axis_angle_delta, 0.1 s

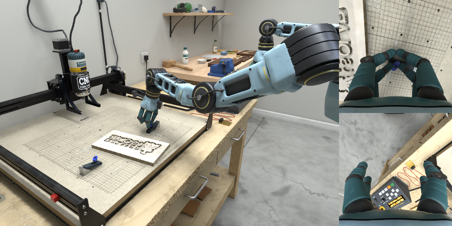R 570 12 209, 0 0 -100, 0 100 0, 112, tips 19 -66 131, 19 66 131, -19 66 131, -19 -66 131. L 591 526 44, 17 21 -96, 84 -54 3, 0, tips 19 9 129, 19 -7 128, -19 -13 131, -19 14 131. Camera -309 599 481, 90 -18 -40, -20 -98 0

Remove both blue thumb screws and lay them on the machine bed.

right position: 0.0 0.0 0.0; rotation: 0.83 -0.55 -0.12 0.1
left position: -0.9 0.2 -0.1; rotation: -0.06 -0.06 1.00 32.1; thumb: 0.0 -1.5 -0.9; index: 0.0 2.2 -1.4; middle: 0.0 3.0 -1.8; ring: 0.0 -3.1 -1.8
